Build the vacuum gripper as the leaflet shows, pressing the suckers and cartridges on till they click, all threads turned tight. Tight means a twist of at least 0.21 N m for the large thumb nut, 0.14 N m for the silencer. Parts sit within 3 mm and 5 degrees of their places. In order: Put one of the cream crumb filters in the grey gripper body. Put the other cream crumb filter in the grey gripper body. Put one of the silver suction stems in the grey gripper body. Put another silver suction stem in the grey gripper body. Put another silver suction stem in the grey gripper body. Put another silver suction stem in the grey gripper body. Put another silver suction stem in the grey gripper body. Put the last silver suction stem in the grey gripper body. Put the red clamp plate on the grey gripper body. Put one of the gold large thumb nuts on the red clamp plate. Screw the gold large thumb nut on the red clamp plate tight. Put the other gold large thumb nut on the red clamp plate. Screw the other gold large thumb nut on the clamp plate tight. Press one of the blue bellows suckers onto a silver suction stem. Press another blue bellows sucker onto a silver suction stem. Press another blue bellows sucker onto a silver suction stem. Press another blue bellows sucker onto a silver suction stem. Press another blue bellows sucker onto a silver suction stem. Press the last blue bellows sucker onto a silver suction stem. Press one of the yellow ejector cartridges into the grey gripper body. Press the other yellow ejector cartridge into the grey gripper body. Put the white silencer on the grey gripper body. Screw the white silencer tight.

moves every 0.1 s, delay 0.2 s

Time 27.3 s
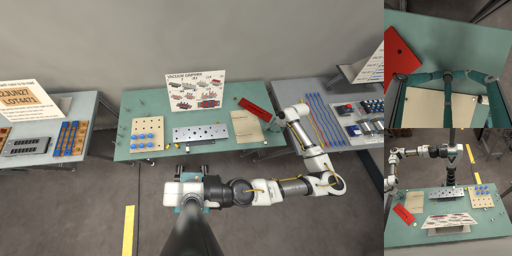C569 R647731338500600500472500404017t500484699i513508699m488507699e644653246

Rt500507498
Ri492495497
hold
hold
R499492500
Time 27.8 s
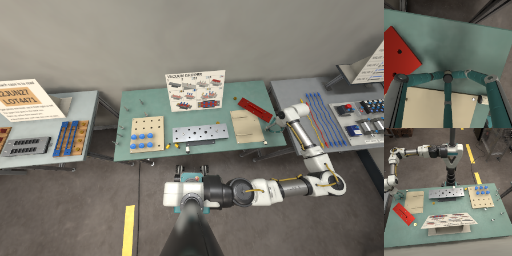C569 R648731338500600500472500404015t500485699i512507699m489506699e644653246

R497485503
R488479511e500496512
R477476518e498495520
R460475522500499500500e497494525
R446475520
R435477516
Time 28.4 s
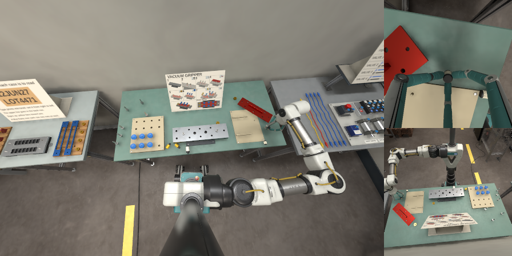C569 R645727342500600500473500404015t500485699i512507699m489506699e644652249

R430478511500499500500
R427480507
R426482504500499500500
R426483502
R426484500e491493530
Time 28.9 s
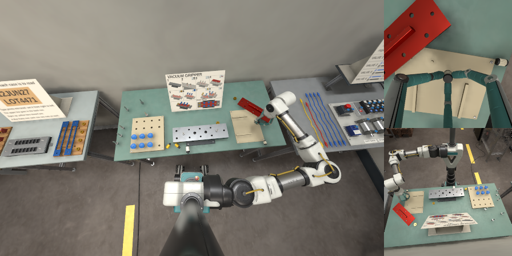C569 R621718348500600500474500404015t500485699i512507699m489506699e642651259

R426485499
R425486497500499500500
R425487495
R425488494
R425489493500499501500e481492538
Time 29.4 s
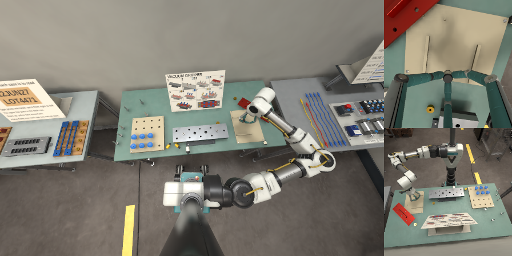C569 R591712349501600500474500403015t500485699i512507699m489506699e639648271

R426490492e477490540
R425490491
R425491489499499501500
R425492488
R426493487e466491542
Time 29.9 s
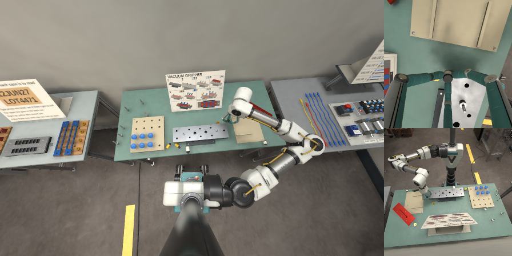C569 R562709347501600500476500403015t500485699i512507699m489506699e631645288

R426494485500499500500e462490542
R427495483e460489540
R427497480
R429499476500499501500
R434503472
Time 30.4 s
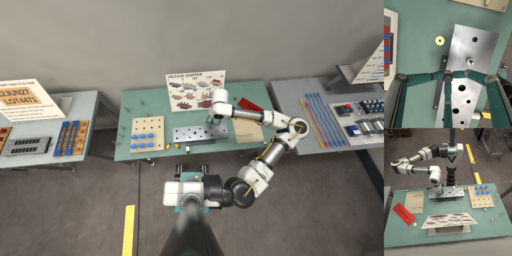C569 R532706342501600500477500403015t500485699i512507699m489506699e615641306

R443506469
R460509470
R476510474
R489507482
hold
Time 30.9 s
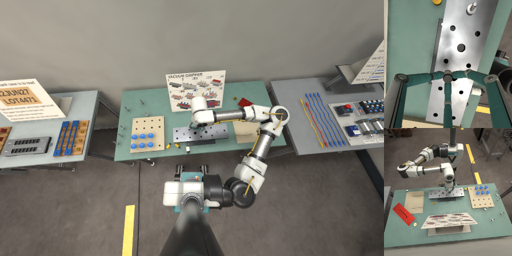C569 R508708331500600500478500403015t500485699i512507699m489506699e598640320

hold
hold
Rm509496497
hold
R499501499501500499500e502497499
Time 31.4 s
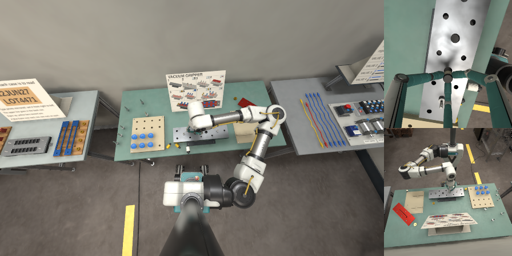C569 R505710327500600500478500403015t500485699i512507699m489506699e597641321

R499505498503500499500
R499508498
R499510498503500499500
R499511498
R499510499
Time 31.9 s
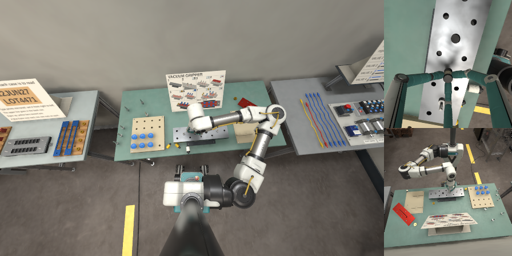C569 R506711327500600502478502403015t500485699i513507699m490506699e596640321

R499510499
R499511499
R499510499
hold
hold
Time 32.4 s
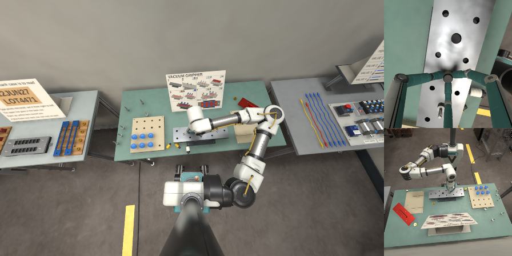C569 R506716327501600503477503403015t500485699i513507699m490506699e596643321

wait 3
Rt500503499i496498499m504497499
Rt500501500i500500501m500500501
Rt500499500i501501500m499501500
Rt500498500i502501500m498501500
Rt500498500i502501500m498501500
Rt500497500i503502500m497502500
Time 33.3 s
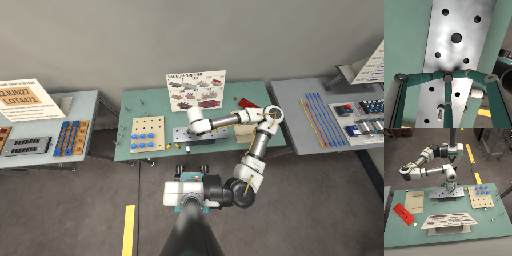C569 R506717327501600503478503403017t500484699i514508699m489507699e596644321

Rt500495500i506503500m492504500
Ri507504501m490505501
Ri507504501m490505501
Rt500499501i505503502m493504502
R499495499i504503502m494503502
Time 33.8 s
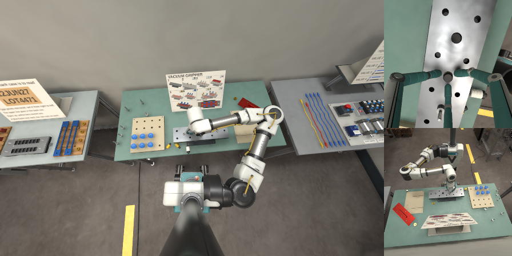C569 R506717327501600503477503403029t500478699i518510698m482510698e596644321

R499487499
R499474499m497501501
R499459499i498499500m503498500
R499455498i497498499m504498499
R499458499i497498499m504498499
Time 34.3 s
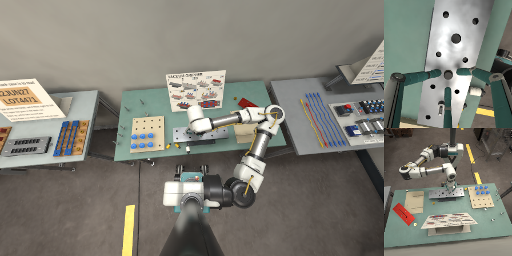C569 R506712327501600503477503403038t500477700i523513700m476513700e596642321

R498470499
R499482499
R499492499m501500500
hold
hold
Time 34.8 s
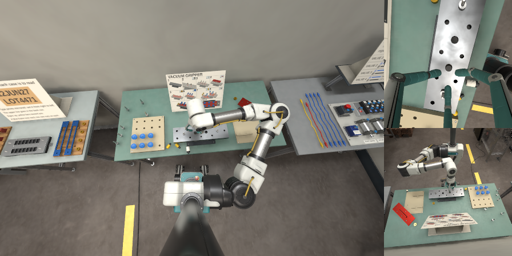C569 R506699327501600503477503403033t500477700i520512699m480511699e596634320

hold
hold
hold
R498500499
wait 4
B498506497
B495515490
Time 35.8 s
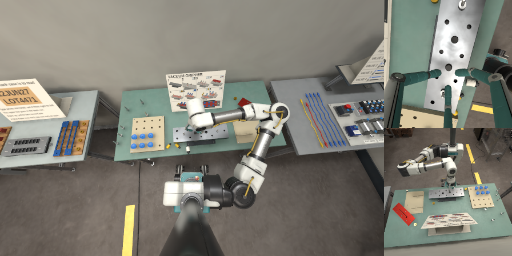C569 R505699327501600503477503403032t500477700i520512699m481511699e595634320

B491527483
B487538477
B484548471
B482555466
B481559463
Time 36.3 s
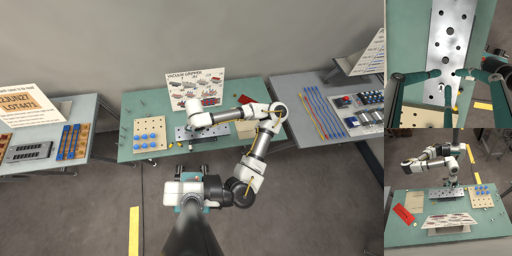C569 R502699327501600503478503403032t500477700i520512699m481511699e591633322

B480562461
B479564460
B479564460
B480562461
B482557464
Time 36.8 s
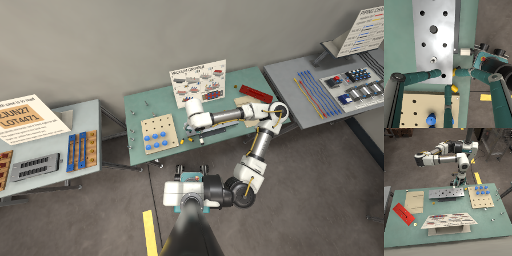C569 R504699327501600503478503403032t500477700i520512699m481511699e595633323

B484550468
B487542474
B489532480
B492521487
B496510494
